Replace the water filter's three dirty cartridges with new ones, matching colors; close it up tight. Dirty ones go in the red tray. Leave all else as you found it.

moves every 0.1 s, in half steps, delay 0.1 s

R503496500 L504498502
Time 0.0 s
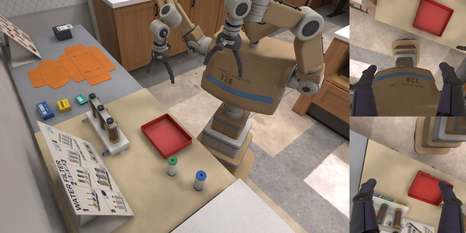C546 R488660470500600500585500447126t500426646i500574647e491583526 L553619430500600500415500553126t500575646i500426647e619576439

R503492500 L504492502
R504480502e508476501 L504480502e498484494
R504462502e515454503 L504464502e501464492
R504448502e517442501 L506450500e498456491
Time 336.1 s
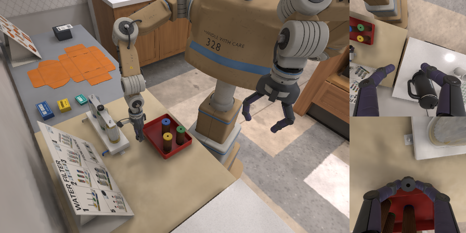C546 R466696406500600499455500589024t500481645i500521646e456591448 L563604344501600500583500444054t500535646i500465647e613533366

R488400502502496499500
R465406506503488500500
R440420506503480500500
R418442509502472499500
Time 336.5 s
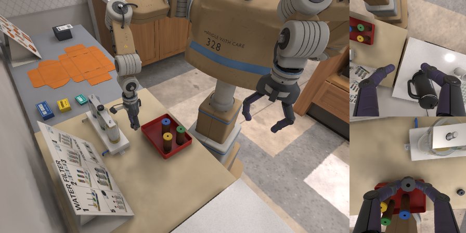C546 R458677406500600500447500585024t500481645i500521646e451578453 L563604344500600500583500444054t500535646i500465647e613533366

R407460508500468500500
R410472508500470500500
R423476508500474500500e500504500
R451488507501482502500
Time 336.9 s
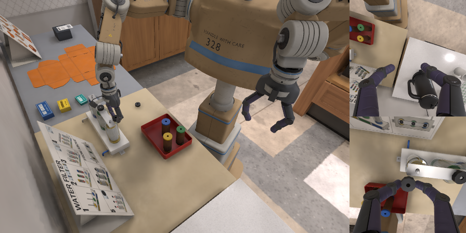C546 R441671408501600500432501573024t500481645i500521646e450574456 L563604344501600500583500444054t500535646i500465647e613533366

R475500505
R493502504498496501500
R500498503498498501500
hold
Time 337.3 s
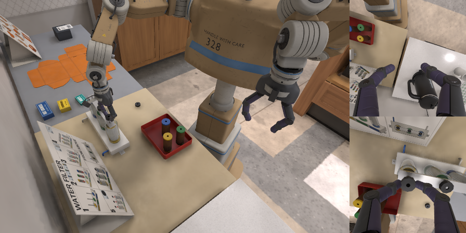C546 R435671408501600500427501568024t500481645i500521646e449575456 L563604344501600500583500444054t500535646i500465647e613533366

hold
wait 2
R504496502
R507498502
hold
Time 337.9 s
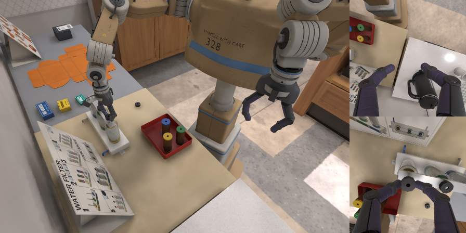C546 R436671408500600500427500568024t500481645i500521646e449575456 L563604344501600500583500444054t500535646i500465647e613533366

hold
hold
R503500503
R501504502
R501506502
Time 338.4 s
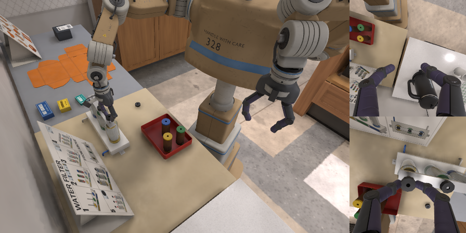C546 R436671408500600500427500568024t500481645i500521646e449576456 L563604344501600500583500444054t500535646i500465647e613533366

R503508503
R503510503
R503510503
R504508502
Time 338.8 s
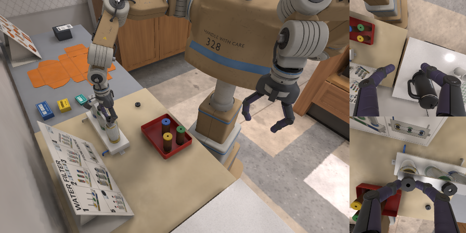C546 R436674408500600500427500568024t500481645i500521646e449578456 L563604344501600500583500444054t500535646i500465647e613533366

R504504502
hold
R503498503
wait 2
R503498503500544500500
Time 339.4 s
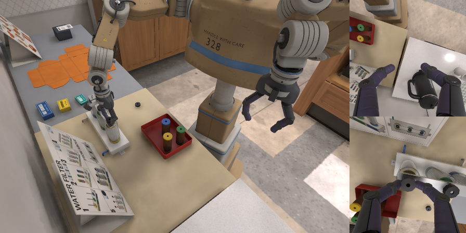C546 R436675408500600500427500568024t500481646i500521646e450578455 L563604344500600500583500444054t500535646i500465647e613533366

R503498503500588500500
R503500503500602500500
R503498503500602500500
R503498503500604500500
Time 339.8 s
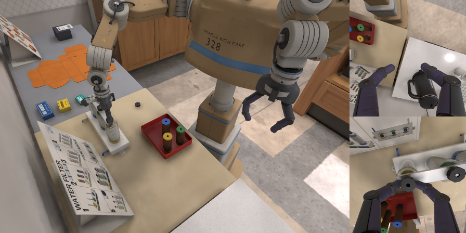C546 R436675408500600500469500595023t500481646i500521646e449581456 L563604344501600500583500444054t500535646i500465647e613533366

R503500503500602500500
R503498503500604500500
R503498503500604500500e505508493
R503498503500602500500e505498490
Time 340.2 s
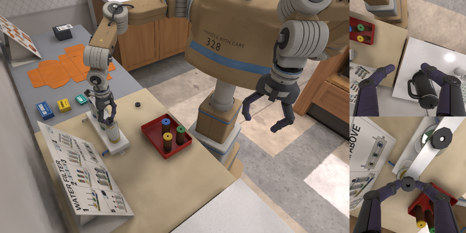C546 R436675408500600500546500589024t500480646i500521646e448585457 L563604344501600500583500444054t500535646i500465647e613533366

R503498503500602500500e505496490
R503498503500604500500
R503498503500604500500e506506495
R503498503500606500500e506504495
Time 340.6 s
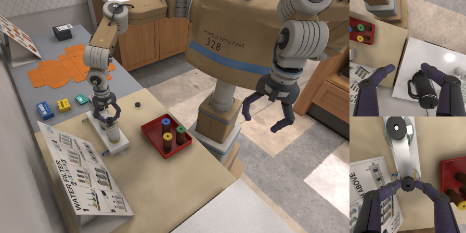C546 R435675408500600500598500522023t500480646i500521646e448585457 L563604344501600500583500444054t500535646i500465647e613533366

R503498503500602500500e505504493
R503498503500602500500e505500490
R503498503500604500500
R504498502500602500500e505506493
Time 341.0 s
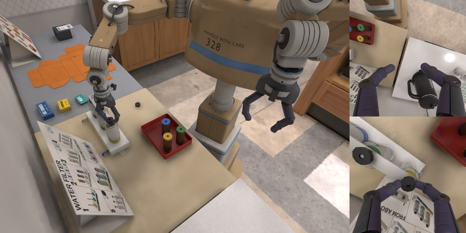C546 R435675408500600500589500454023t500481646i500521646e449584456 L563604344501600500583500444054t500535646i500465647e613533366

R503498503500604500500e505500493
R503498503500604500500e505498493
R503498503498604501500
R503498503498604501500e500502494
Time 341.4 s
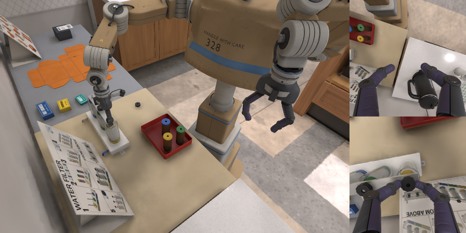C546 R436675408500600500523500403023t500480646i500521646e448585457 L563604344500600500583500444054t500535646i500465647e613534366

R503498503500606500500
R503498503500602500500e505500490
R503498503499604498500e503498497
R503498503499604498500
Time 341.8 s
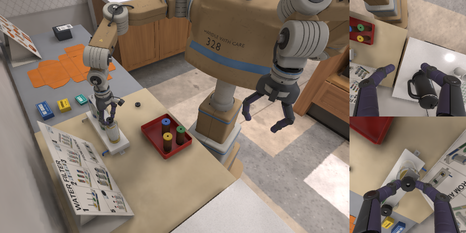C546 R436675408500600500457500410023t500480646i500521646e448585457 L563604344501600500583500444054t500535646i500465647e613533366

R503498503500598500500t500512496i500481493
R503498503500564500500t500504499i500494498e504506492
R503498503500524500500t500499500i500501500
Rt500497500i500503500
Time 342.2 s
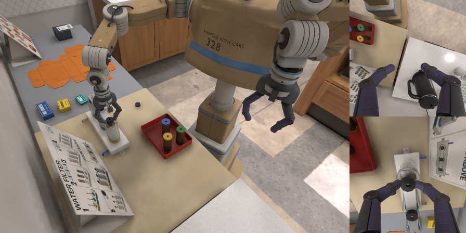C546 R436675408500600500411500455024t500480646i500521646e448586457 L563604344501600500583500444054t500535646i500465647e613533366

R503500503500500500500t500495500i500505500
Rt500494500i500505500
hold
R504496502500492500500i500501500
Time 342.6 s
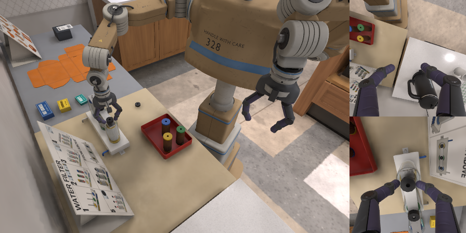C546 R436676408500600500410500457034t500475646i500526646e448586457 L563604344501600500583500444054t500535646i500465647e613533366

R504494502500454500500
R503494503498412501500
R503494503498392501500
R501496502500390500500
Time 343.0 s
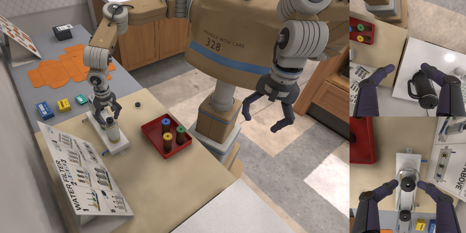C546 R436675408500600500429500429038t500472646i500527646e448585457 L563604344501600500583500444054t500535646i500465647e613533366

R503496500500388500500e511480485
R504496502500390500500
R503496503501390502500
R503496503498390501500e508494494
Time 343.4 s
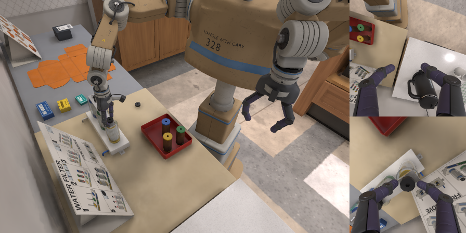C546 R436675408500600500505500400038t500472646i500527646e449580456 L563604344501600500583500444054t500535646i500465647e613533366

R503496503500390500500e500504494
R503498503500392500500
R503498503500390500500e502504493
R503498503500390500500
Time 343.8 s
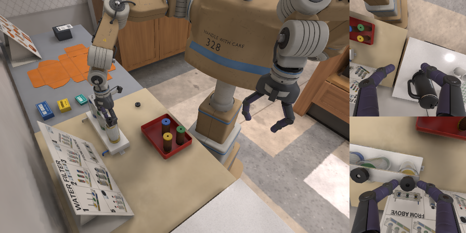C546 R436675408500600500583500445038t500472646i500527646e449579455 L563604344501600500583500444054t500535646i500465647e613533366

R503498503500390500500e502506493
R504496502498388501500
R503496503498390501500e503508497
R501496502498390501500
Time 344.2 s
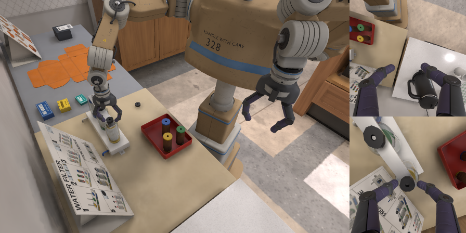C546 R436675408500600500599500514038t500472646i500527646e449579456 L563604344501600500583500444054t500535646i500465647e613533366

R503498503501390502500e505504490
R504496502501390502500
R503498503500388500500e502502493
R503496503500390500500t500505500i500496500e500502494
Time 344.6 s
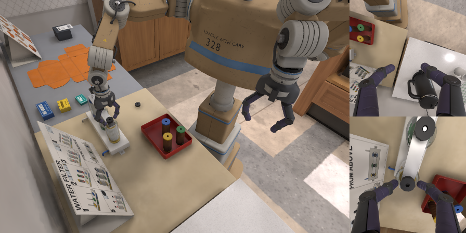C546 R436675408500600500547500589038t500472646i500527646e449579455 L563604344501600500583500444054t500535646i500465647e613533366

R503496503500392500500e505506493
R503496503500398500500t500505500i500496500
R503498503498438501500t500505500i500496500e503506497
R504496502498488501500t500500499i500496500
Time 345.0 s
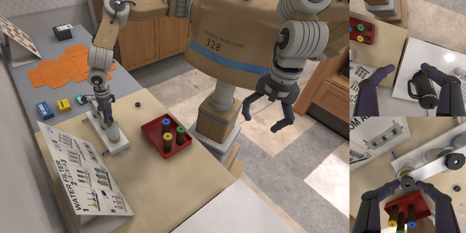C546 R436675408500600500473500596029t500477646i500523646e449579455 L563604344501600500583500444054t500535646i500465647e613533366

R503498503500544500500t500503499i500495499
R503498503500588500500t500509497i500486496
R501496502500606500500t500516494i500479491
R503498503500610500500t500516494i500478491
